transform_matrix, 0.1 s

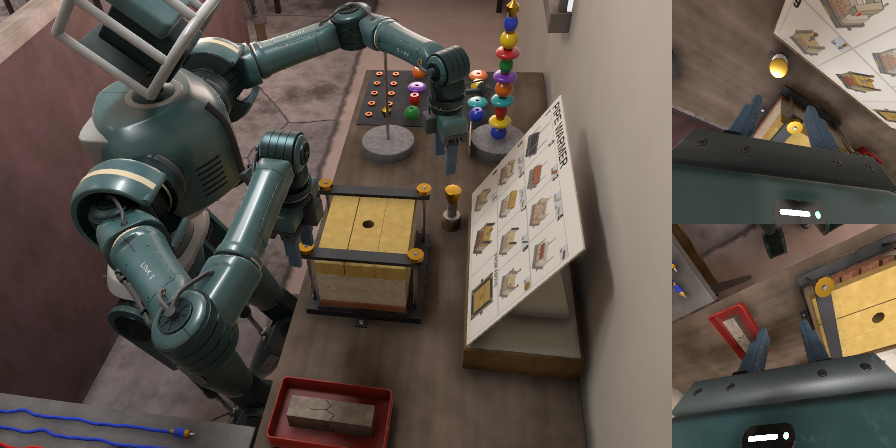R 312 -161 224, 0 1 -100, 16 99 1, 43. L 537 155 194, 0 0 -100, 37 -93 1, 59. Base. Camera 572 -861 955, -20 71 -68, 98 19 -9
right matrix: -0.987 0.158 -0.001 0.312 0.158 0.987 0.005 -0.161 0.002 0.005 -1.000 0.224; gripper: 0.043
left matrix: 0.931 0.365 0.003 0.537 0.365 -0.931 -0.005 0.155 0.001 0.005 -1.000 0.194; gripper: 0.059
base: 0.000 0.000 0.000

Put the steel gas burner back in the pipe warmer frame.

right matrix: -0.987 0.159 -0.003 0.323 0.159 0.987 0.000 -0.208 0.003 0.000 -1.000 0.241
left matrix: 0.996 0.093 0.002 0.552 0.093 -0.996 0.000 0.175 0.002 0.000 -1.000 0.180; gripper: 0.060
